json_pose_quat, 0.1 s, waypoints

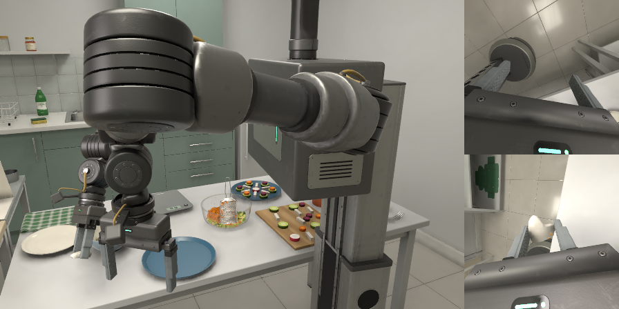R 600 -88 159, 22 47 -85, 51 -80 -31, 45. L 432 216 272, 0 0 -100, 87 -49 0, 110. Base. Camera 385 783 665, -20 -94 -29, -98 21 -1
{"right": {"position": [0.600, -0.088, 0.159], "rotation": [0.209, -0.934, -0.236, -0.171], "gripper": 0.045}, "left": {"position": [0.432, 0.216, 0.272], "rotation": [0.000, -0.862, -0.506, -0.001], "gripper": 0.110}, "base": [0.000, 0.000, 0.000]}

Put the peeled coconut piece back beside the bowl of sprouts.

{"right": {"position": [0.602, -0.118, 0.144], "rotation": [0.170, -0.959, -0.189, -0.125], "gripper": 0.036}, "left": {"rotation": [-0.001, -0.862, -0.507, 0.003]}}
